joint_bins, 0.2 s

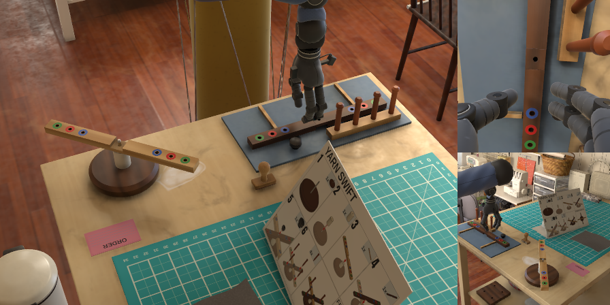R joints 105 11 -110 99 -71 11 162, 727 83 988, 0 0 -100, 97 25 0, 45, tips 0 -34 176, 15 33 178, -15 33 178. Torso joints 742. Base. Camera 2104 -316 2163, -72 9 -69, 15 99 -2

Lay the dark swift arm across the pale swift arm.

126 128 127 128 129 126 128 75 128 128 128 128 128 128 128 128 128 128 128 128 128
